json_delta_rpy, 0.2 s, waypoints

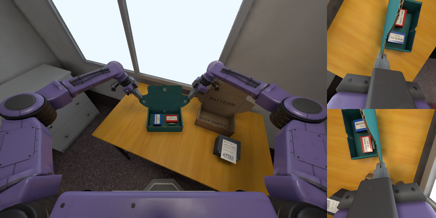R 621 -172 956, 1 42 -91, 100 2 3, 2. L 618 153 957, 3 -42 -91, -100 -1 -3, 2. Base. Head 0 52. Camera 125 0 1457, 62 0 -79, 0 -100 0

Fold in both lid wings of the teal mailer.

{"right": {"position": {"x": -15.0, "y": 5.0, "z": 0.0}, "rotation": {"roll": 0.5, "pitch": 0.1, "yaw": -16.3}, "grip": 0.00}, "left": {"position": {"x": -10.0, "y": -5.0, "z": 0.0}, "rotation": {"roll": -0.5, "pitch": 0.1, "yaw": 14.2}, "grip": 0.00}}
